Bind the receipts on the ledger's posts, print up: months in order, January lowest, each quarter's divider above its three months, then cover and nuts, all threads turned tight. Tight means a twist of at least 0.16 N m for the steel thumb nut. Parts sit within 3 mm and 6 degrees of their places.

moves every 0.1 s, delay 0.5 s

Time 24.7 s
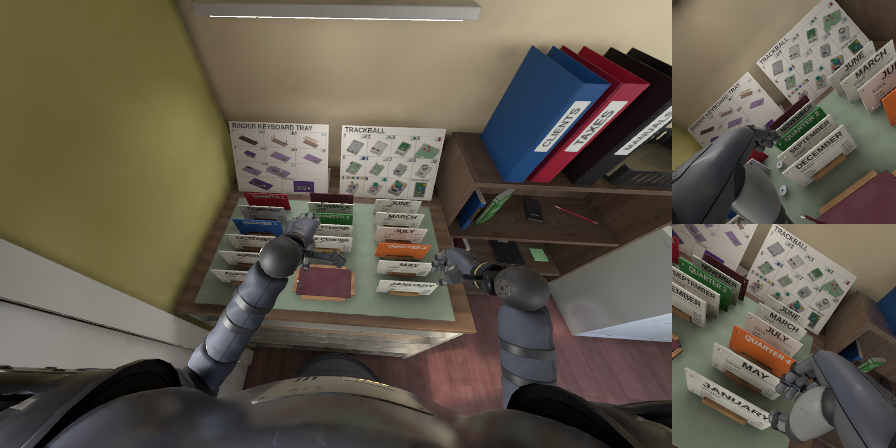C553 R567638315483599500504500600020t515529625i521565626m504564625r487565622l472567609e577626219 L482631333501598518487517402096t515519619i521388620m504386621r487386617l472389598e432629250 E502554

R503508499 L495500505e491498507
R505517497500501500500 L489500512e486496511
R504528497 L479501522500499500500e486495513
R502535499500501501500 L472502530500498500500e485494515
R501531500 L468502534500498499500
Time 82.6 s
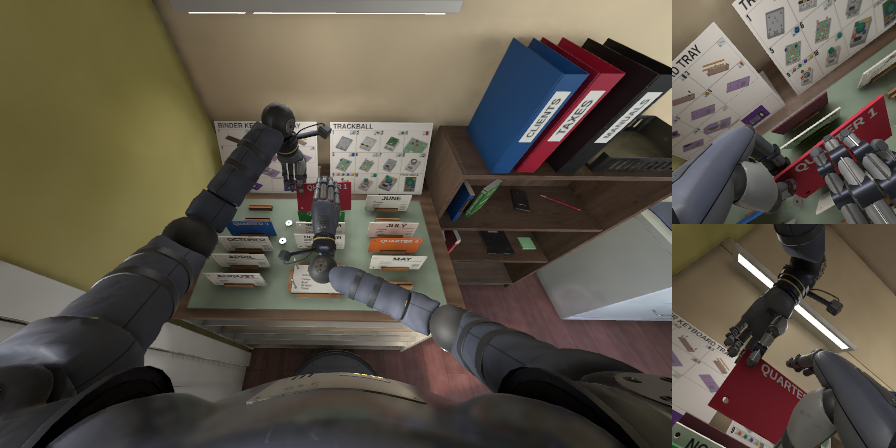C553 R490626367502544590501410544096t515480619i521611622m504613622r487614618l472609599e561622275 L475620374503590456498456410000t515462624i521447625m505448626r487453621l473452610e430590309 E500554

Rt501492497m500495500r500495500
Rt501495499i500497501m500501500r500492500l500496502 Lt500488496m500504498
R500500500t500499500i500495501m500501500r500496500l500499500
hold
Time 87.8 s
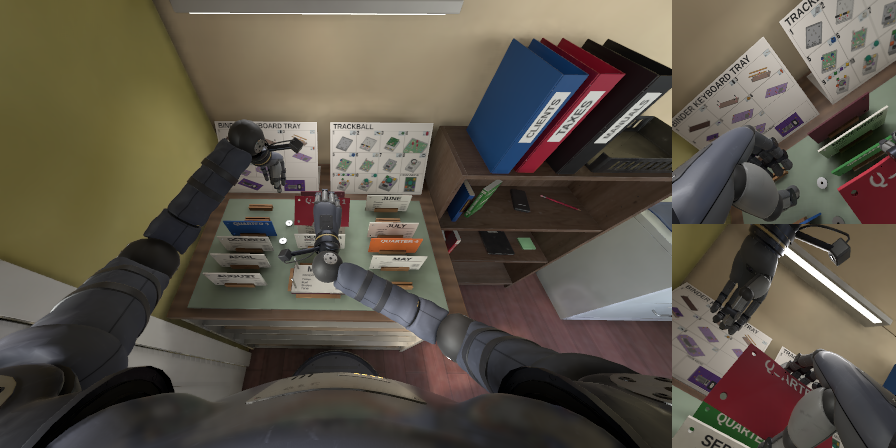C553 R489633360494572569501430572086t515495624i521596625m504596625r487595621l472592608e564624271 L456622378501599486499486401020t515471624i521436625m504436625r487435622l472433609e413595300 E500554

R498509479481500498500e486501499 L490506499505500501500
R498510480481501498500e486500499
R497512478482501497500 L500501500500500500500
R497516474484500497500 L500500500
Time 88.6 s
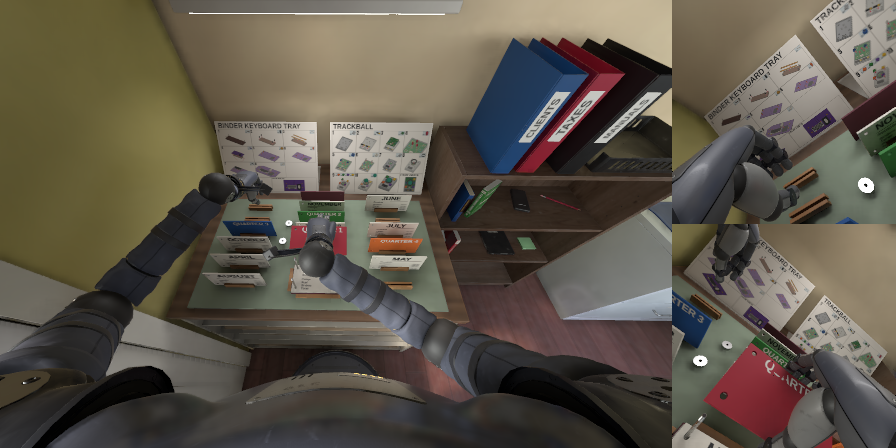C553 R487642339500598520499480598086t515495624i521596625m504596625r487595621l472592608e555625269 L438633377500598517498517402020t515471624i521436625m504436625r487435622l472433609e395603277 E500554

hold
R500500501
hold
R500500495
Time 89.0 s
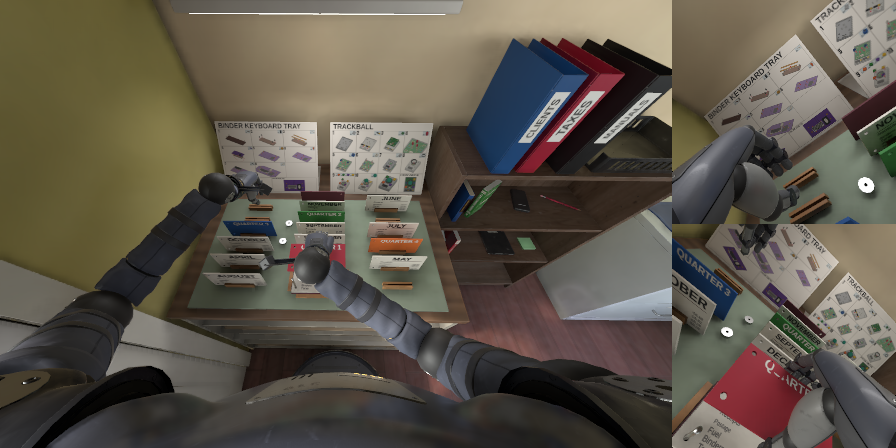C553 R486649329503600505499495600086t515495624i521596625m504596625r487595621l472592608e553626265 L438633377500599517498517402020t515471624i521436625m504436625r487435622l472433609e395603277 E500554

R500500485
R500501483
R500503489
R500504496
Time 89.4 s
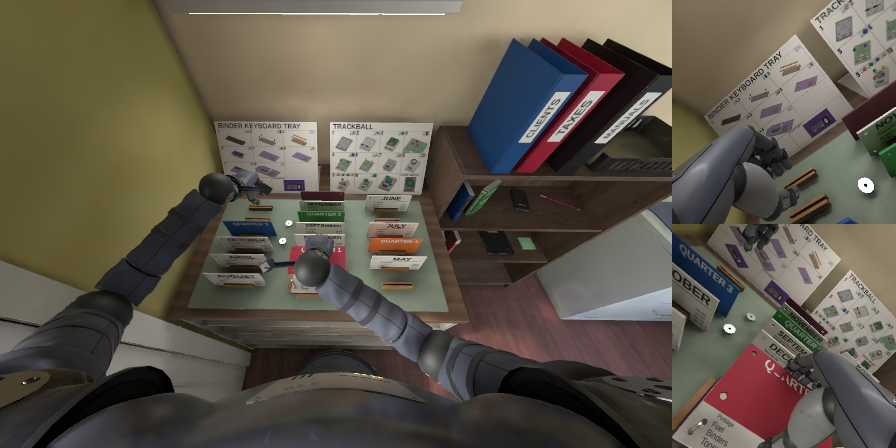C553 R486650328502600505499495600086t515495624i521596625m504596625r487595621l472592608e553627264 L438633377500599517498517401020t515471624i521436625m504436625r487435622l472433609e395603277 E500554

R500506499
R501508500
R501508500
R500506500
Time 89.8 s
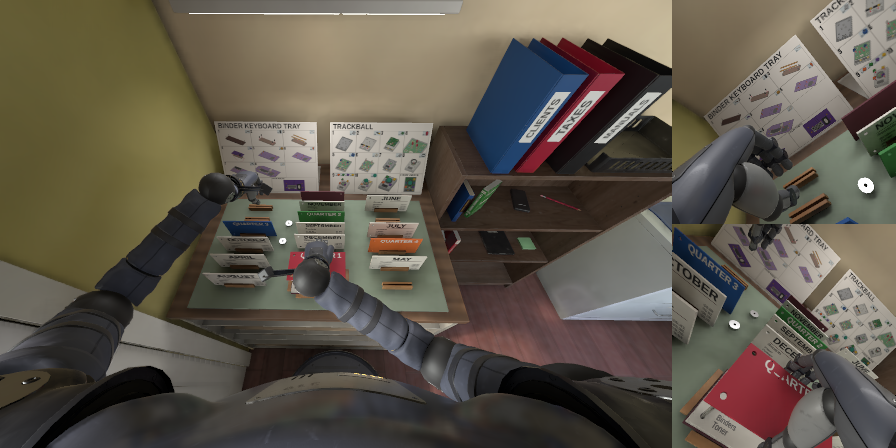C553 R486650323502600505499495600086t515495624i521596625m504596625r487595621l472592608e553628261 L438633377500599517498517401020t515471624i521436625m504436625r487435622l472433609e395603277 E500554

R500503500
hold
R500500500
hold
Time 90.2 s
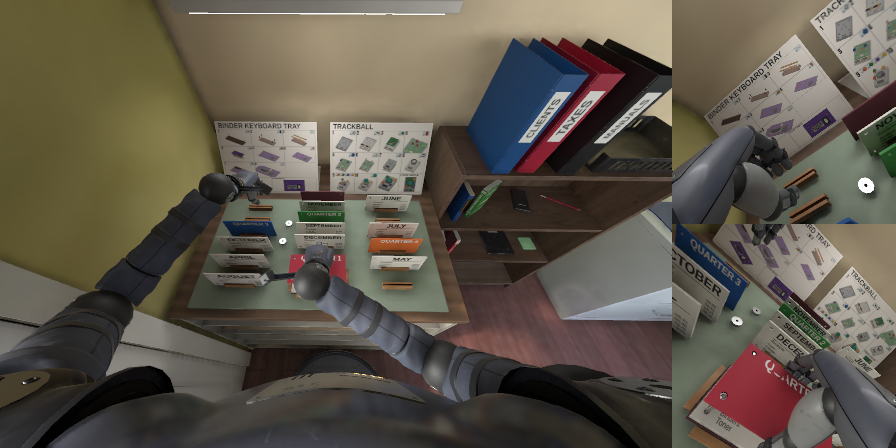C553 R486653323503600505499495600086t515495624i521596625m504596625r487595621l472592608e554628259 L438633377500599517498517401020t515471624i521436625m504436625r487435622l472433609e395603277 E500554

Le506507498
Le517518495
L501500500e526524493
Le530525493
Le532523494
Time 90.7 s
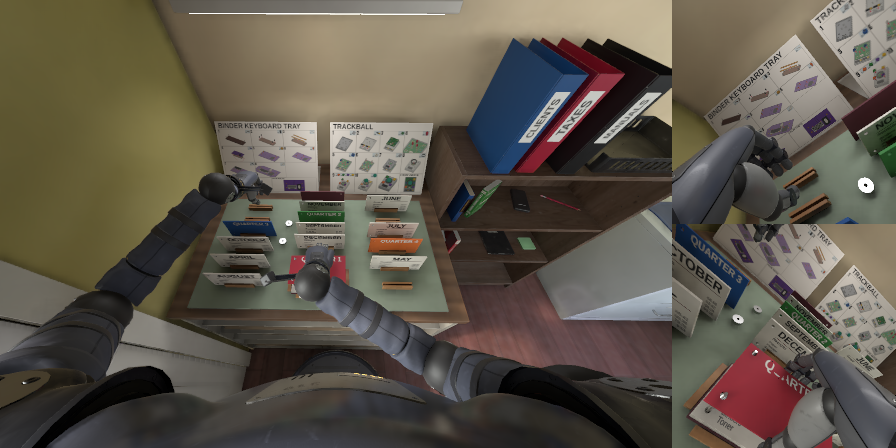C553 R486654323502600505499495600086t515495624i521596625m504596625r487595621l472592608e555628259 L438633377500599517498517401020t515471624i521436625m504436625r487435622l472433609e395603277 E500554

Le534521495
Le537519496
Le539516497
Le540513499
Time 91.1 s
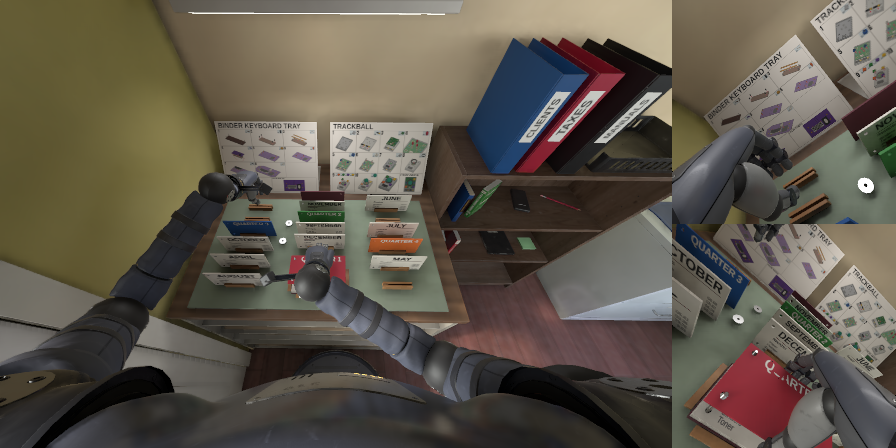C553 R486654323502600505499495600086t515495624i521596625m504596625r487595621l472592608e555628259 L438633377500599517498517401020t515471624i521436625m504436625r487435622l472433609e401609275 E500554

Le531509500
hold
hold
hold
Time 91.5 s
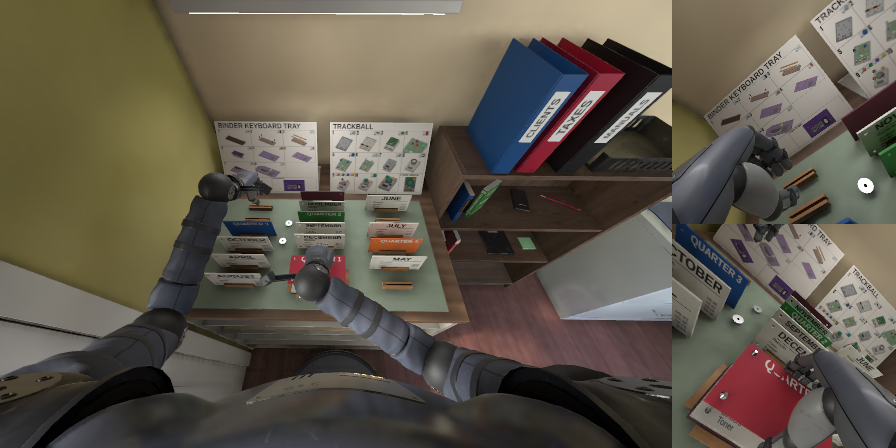C553 R486654323502600505499495600086t515495624i521596625m504596625r487595621l472592608e554628259 L438633377501599517498517402020t515471624i521436625m504436625r487435622l472433609e416618273 E500554

hold
R500501500 L496501493
R500504500 L490503485498500500500
R500510499 L480505473497500499500
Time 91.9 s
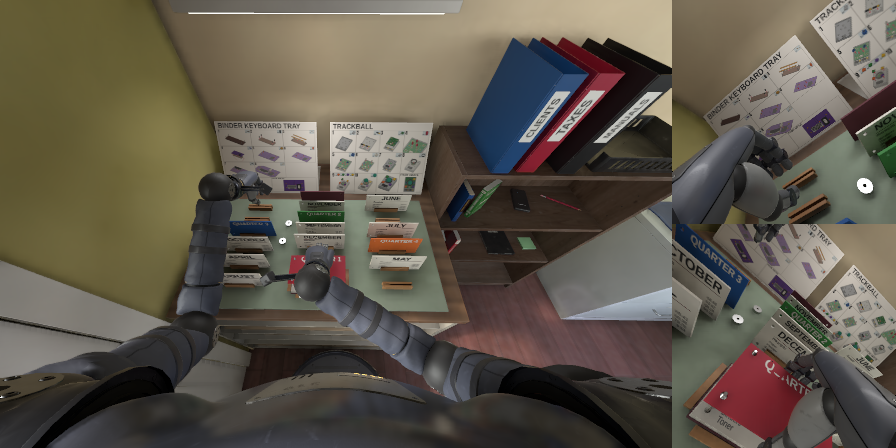C553 R486654323502600505499495600086t515495624i521596625m504596625r487595621l472592608e554628259 L438633377500599517498517401020t515471624i521436625m504436625r487435622l472433609e428622273 E500554

R500516499e505500500 L473507464496500499500
R500523500 L469509458495500499500
R500526500 L469509457494501499500
R500525500 L469509457494501499500
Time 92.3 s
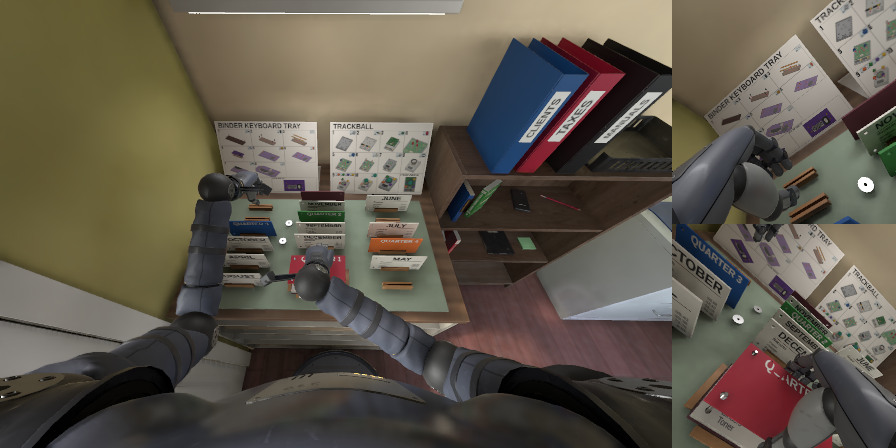C553 R486654323502600505499495600086t515495624i521596625m504596625r487595621l472592608e554628259 L437633376500599517498517401020t515471624i521436625m504436625r487435622l472433609e428622272 E500554

R500519500 L469509458494500499500e484499464
R501511500 L469511459495500499500e488498464
L472515462495500499500
L482525475
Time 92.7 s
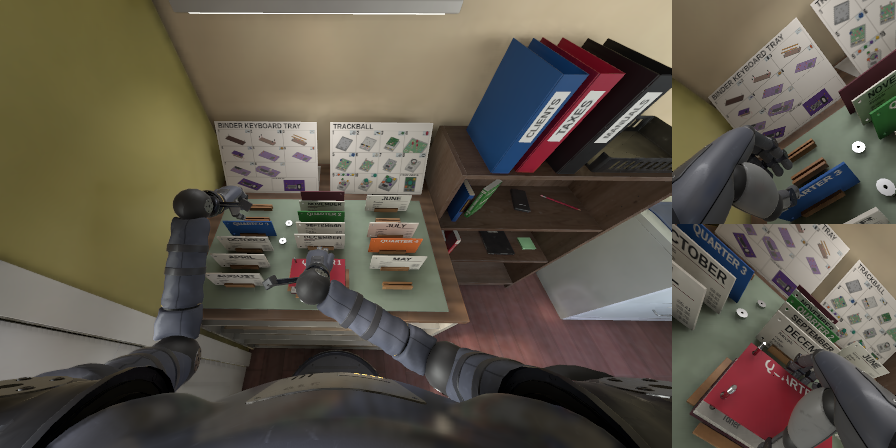C553 R486661323502600505499495600086t515495624i521596625m504596625r487595621l472592608e556628258 L426636361501599511499511401020t515471624i521436625m504436625r487435622l472433609e420624260 E500554

L491533489498500500500
L497530497
L500522500
L501512500
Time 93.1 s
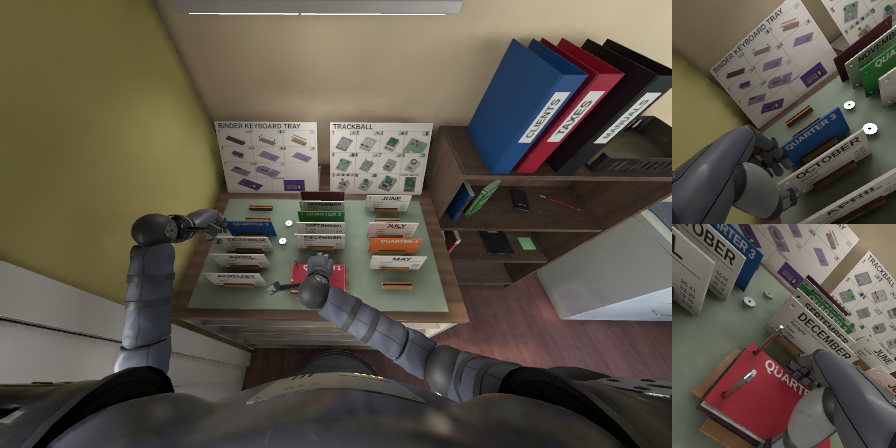C553 R486669323502600505499495600087t515494624i521596625m504597625r487595621l472592608e556629257 L412641342503600504498504400020t515471624i521436625m504436625r487435622l472433609e413624244 E500554

R501502499500500500500
hold
hold
Rt499503500 Lt500497500i500504500m500504500r500505500l500505500
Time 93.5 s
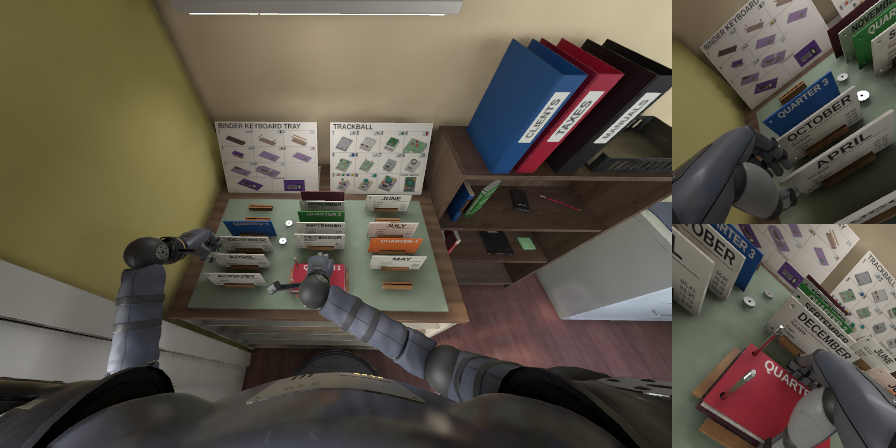C553 R486669323502600504499496600087t515494624i521596625m504597625r487595621l472592608e556629257 L407653335503600500498500400020t515471624i521436625m504436625r487435622l472433609e412624235 E500554

Rt500501500i500499500r500499500 Lt500496500i500505500m500505500l500506500
Rt500499500i500501500m500501500r500501500l500501500 Li500505500m500505500r500505500l500506500
Rt500498500i500503500m500503500r500503500l500502499 Lt499497500i500505500m500505500r500506500l501506500
Rt500496500i500504500m500504500r500504500l500503499 Lt499497500i500505500m500505500r500505500l500506500
Rt500495499i500504500m500505500r500504500l500505498 Lt500497500i500505500m500505500r500506500l500506500
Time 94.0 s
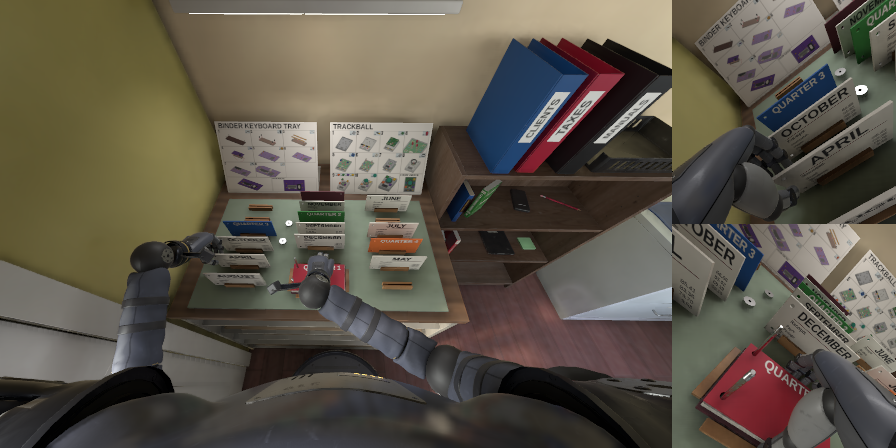C553 R486669323502600504499496600087t515494624i521596625m504597625r487595621l472592608e556629257 L407656335503600500498500400020t515471624i521436625m504436625r487435622l472433609e413624234 E500554

Rt500488495i500511496m500512497r500514498l499517491 Lt500496500i500505500m500506500r500505500l500505500
Rt500483492i500512495m500513496r500515496 Lt500496500i500505500r500504500
Rt500484491l500510494 Lt500499500i500503500m500501500r500503500
Rt500494496l500504497 Lt501495498i500503498m501501498r500504500l500503500
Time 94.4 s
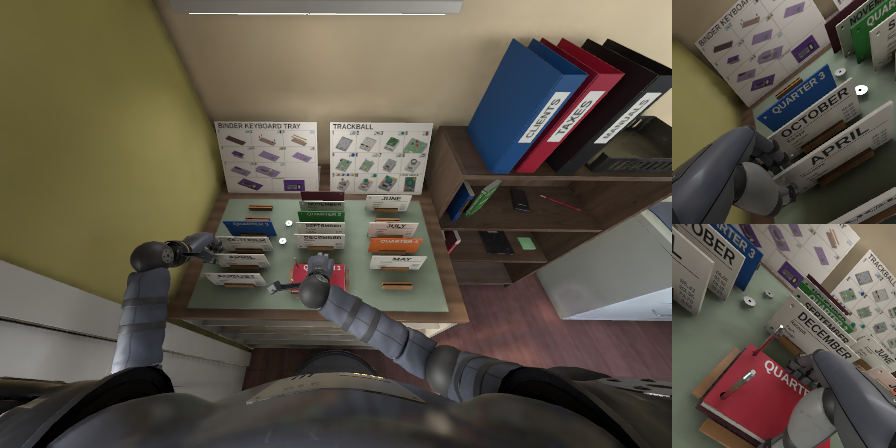C553 R486669323502600504499496600089t515493624i521598625m504598625r487597621l472592608e556629257 L407656335503600500498500400010t515467624i521441625m504442625r487441622l472440609e413624234 E500554

Rt502503502l500502498 Lt501489496i499505497m501503498
Rt499506503 Lt501486495i499506497m501504498
Rt500504502l499503498 Lm500504498
Rt500502501 Li500507497m500505498r500501500l500501500
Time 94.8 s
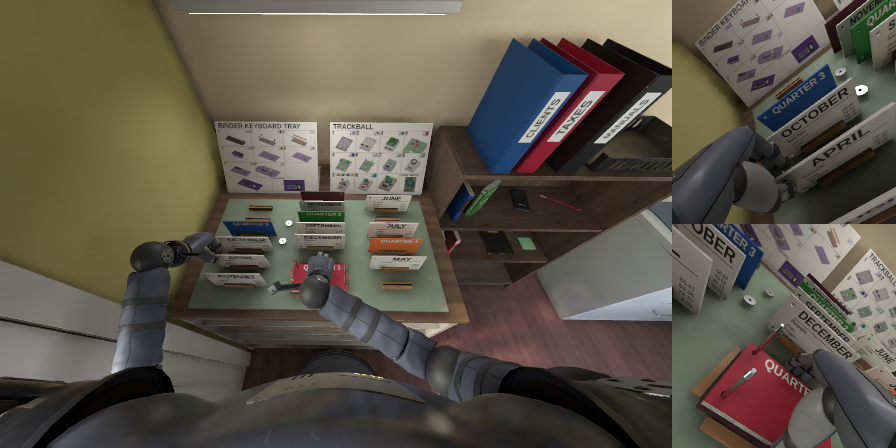C553 R486670323502600504499496600096t515482620i521608622m504609623r487610620l472606601e556629257 L407656335503600500498500400002t515464624i521447626m503447626r487448622l472447610e413624234 E500554

R500499500t500501500 L500499500i500508497
R500493500l500501499 L500492501
R500483500 L500482502
R500469500 L500467503
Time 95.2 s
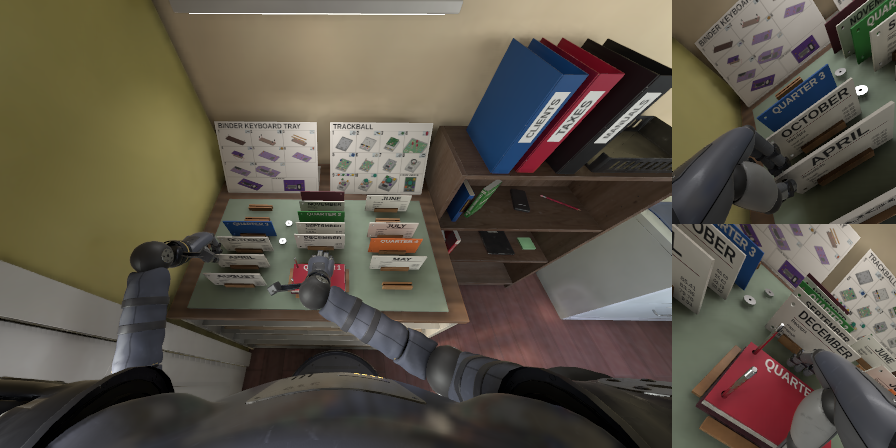C553 R486670323502600504499496600096t516479618i521613620m504614621r487614617l473608600e557629257 L407656335503600500498500400000t515462624i521447625m504447625r487452622l472450610e413624234 E500554

R500458500 L501455505
R500452501501500500500e494497513 L501450508
R500451503503500500500 L503451513499500500500
R501461509508500500500 L509462526497500500500
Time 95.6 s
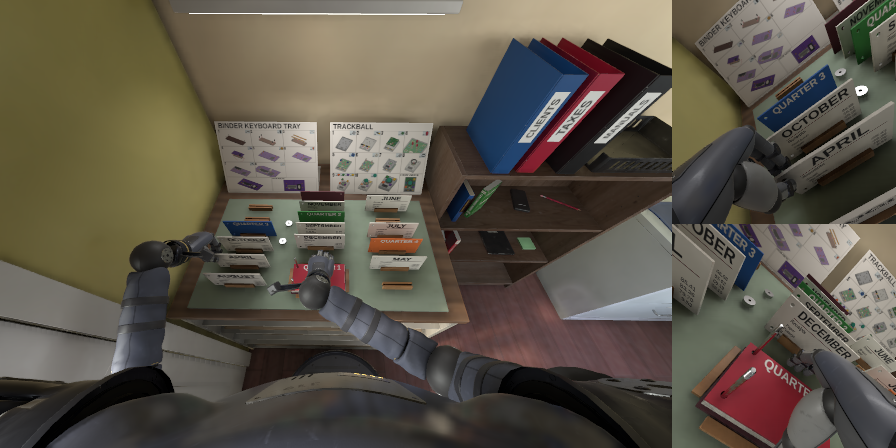C553 R486668323502600504499496600096t515481619i521613620m504614621r487614617l472611597e556629257 L407654335503600500498500400000t515462624i521447625m504448625r487453622l472451610e413624234 E500554

R502474516514500500500 L515475539495500499500e500490557
R503484519517500500500 L520485547494500499500
R503488519518500500500 L525490548494500500500
R503489517518500500500 L530492544493500501500
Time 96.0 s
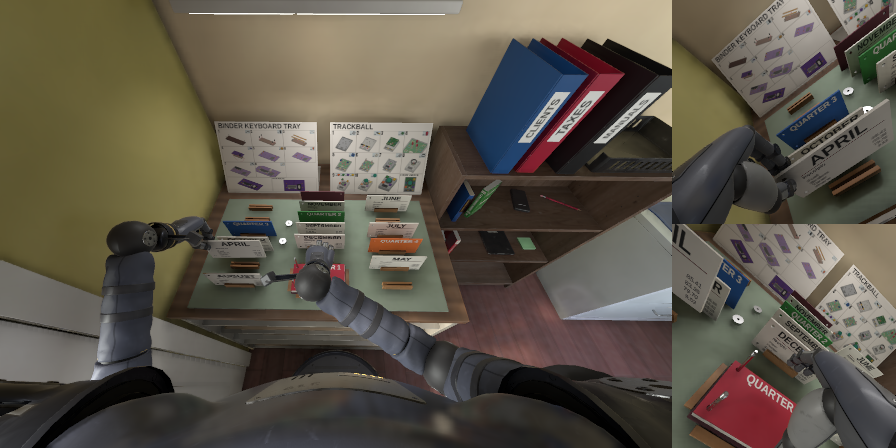C553 R486651323502600505499495600096t515481619i521613620m504614621r487614617l472611597e555628260 L407637337503600500498500400000t515462624i522447625m504448625r487453622l472451610e408622242 E500554

R503490516518501500500e512498506 L536493538493500500500
R502490517518500501500 L543495531493500500500
R502490518518500501500 L548496524492500500500
R503491517518500501500 L551498515491500500500
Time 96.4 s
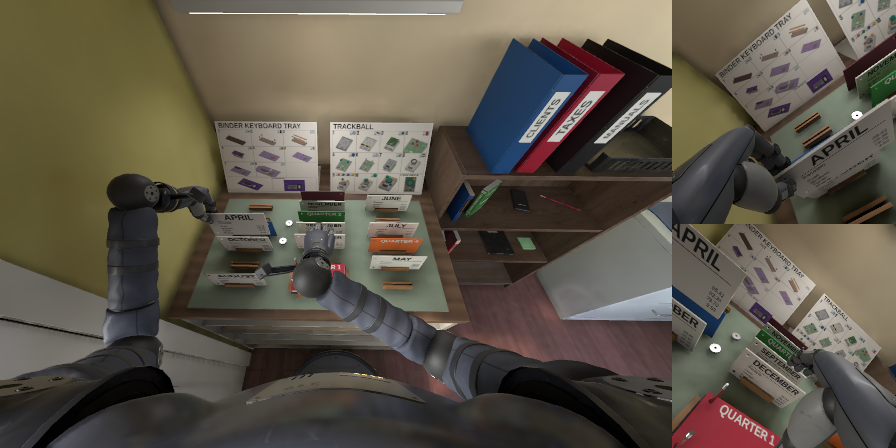C553 R487638329502597524499476597096t515481619i521613620m504614621r487614617l472611597e556627264 L413624352504600494498494400000t515462624i522447625m504448626r487453622l472451610e407617265 E500554

R503491517518500500500 L553499508491500500500
R502490517518500500500 L553499504492500500500e523486521
R502490518518501501500 L553499503492500500500e513481521
R502492520517501501500 L551501503491500500500e510478522
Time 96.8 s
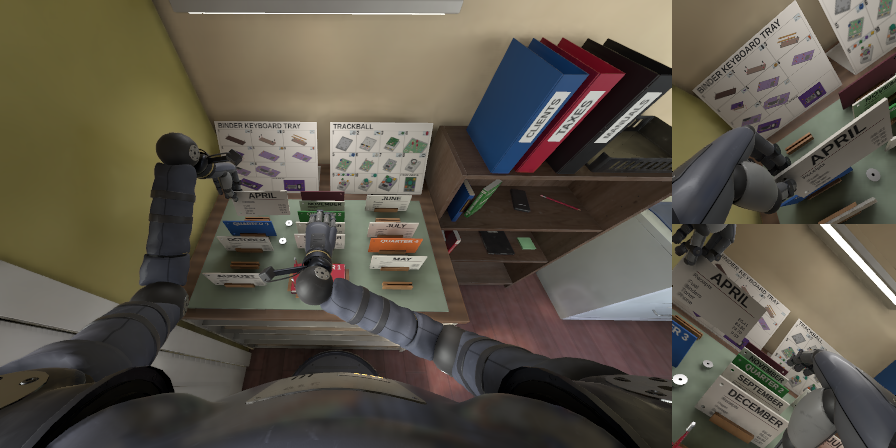C553 R488633338502587549499451587096t515481619i521613620m504614621r487614617l472611597e561626266 L429621369503598482498482402000t515462624i522447625m504448626r487453622l472451610e416610286 E500554

R502494523517500500500 L548501503492500500500e511477521
R502497529516500500500 L536500502494500499500e509481516
R502502532513500500500 L523500501496500499500e505487510
R501505526507500500500 L510500500e502493505
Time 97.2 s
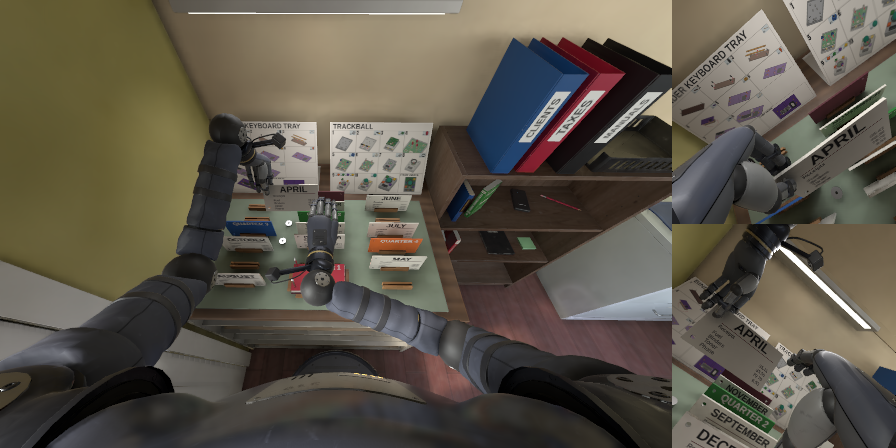C553 R489628347502570571500429570096t515481619i521613620m504614621r487614617l472611597e564625269 L452621373503595468498469405000t515462624i522447625m504448626r487453622l472451610e428604298 E500554

R499506518
R499503509
hold
R501500499
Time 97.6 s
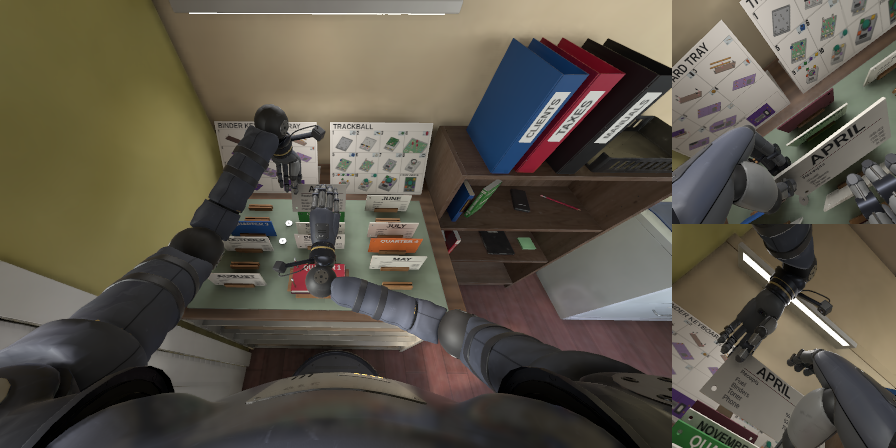C553 R490624358502550587501413550096t515481619i521613620m504614621r487614617l472611597e564622274 L472621374502590457498457410000t515462624i522447625m504448626r487453622l472451610e433594307 E500554

hold
hold
hold
hold
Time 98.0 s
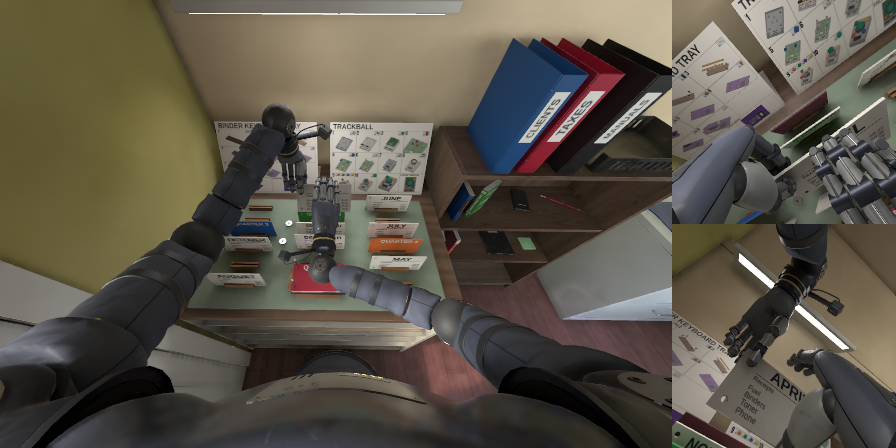C553 R490626367502544590501410544096t515481619i521613620m504614621r487614617l472611597e562620278 L475621374503590456498456410000t515462624i522447625m504448625r487453622l472451610e433593308 E500554

hold
L500500500
hold
hold
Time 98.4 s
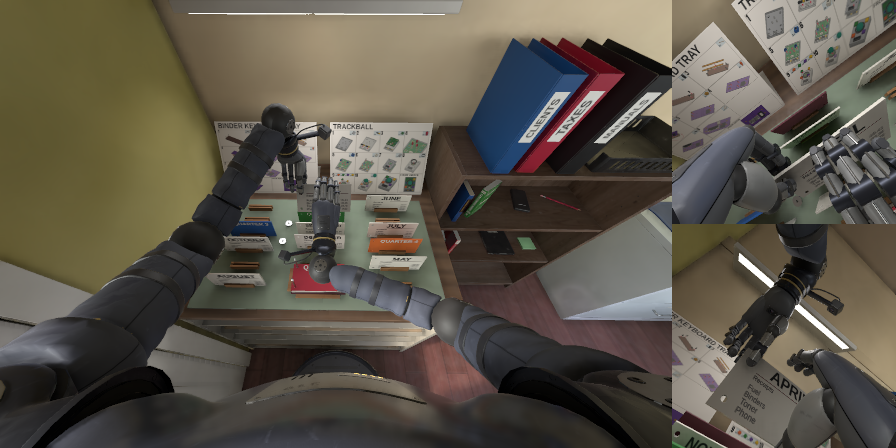C553 R490626367502544590501410544096t515481619i521613620m504614621r487614617l472611597e562620278 L475621374503590456498456410000t515462624i522447625m504448625r487453622l472451610e433593308 E500554

R501501505500498502500t500506504i500493504m500492504r500492504l500492506
R502502509500496503500t500510505i500489505m500488504r500489504l500490507
R502502509499496503500t500511504i500488504m500488503r500489504l500491506
R502501506499497502500t500512502i500490502m500489501r500490501l501491505
R501501504t500507501i500492501m500495500l501492504 Lt502488496m500505497
Rt500502500i500494500m500495500r500495500l500496502
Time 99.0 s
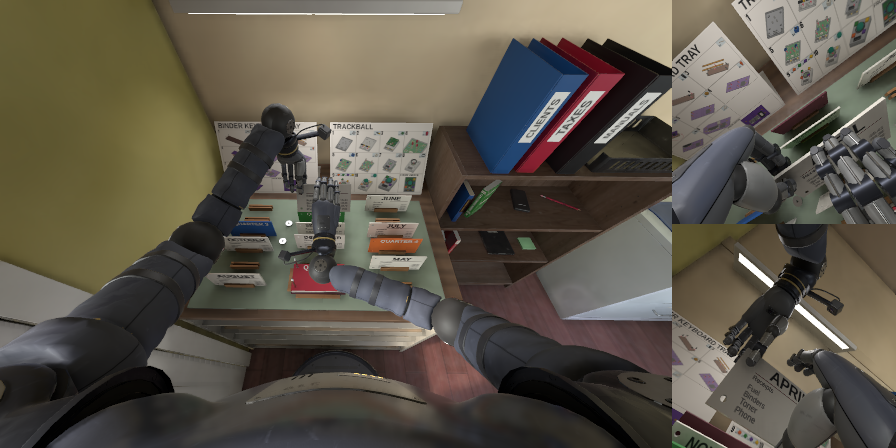C553 R490626367501544590501410544096t515481619i521613620m504613621r487614617l472611597e562620278 L475621374503590456498456410000t515462624i522447625m504448625r487453622l472451610e433593308 E500554

Rt500489497i500499500m500499500r500494500l500497501
Rt500493498r500494500l500498501
Rt500496499i500498501m500499500r500497500l500499500
hold
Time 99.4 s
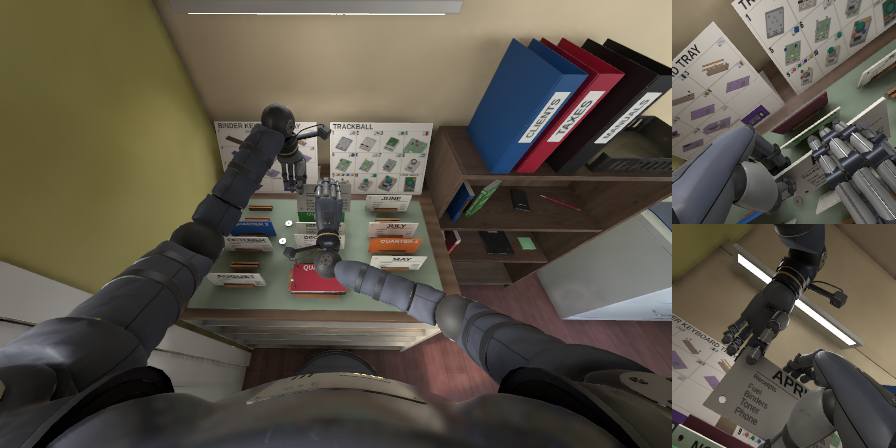C553 R491627370495545589502411545088t515495624i521598625m504598625r487600622l472599605e564619280 L475621374503590456498456410000t515462624i522447625m504448625r487453622l472451610e433593308 E500554

Rt500500501i500497500m500496500
Rt500508502
Rt500509502
Rt500506501l499503499
